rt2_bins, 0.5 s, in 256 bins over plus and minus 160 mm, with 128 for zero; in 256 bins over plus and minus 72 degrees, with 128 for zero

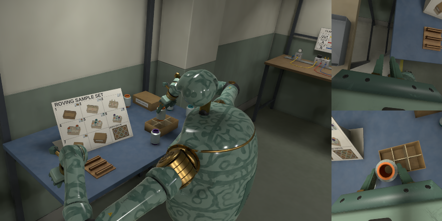R 455 -493 173, 46 -11 -88, -25 -97 0, 55. L 490 298 168, 47 -17 -87, -34 -94 0, 18. Base. Camera -183 949 937, 35 -83 -44, -90 -43 9

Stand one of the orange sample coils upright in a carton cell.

0 131 128 80 128 128 129 148 128 128 128 128 128 128 214 128 128 128
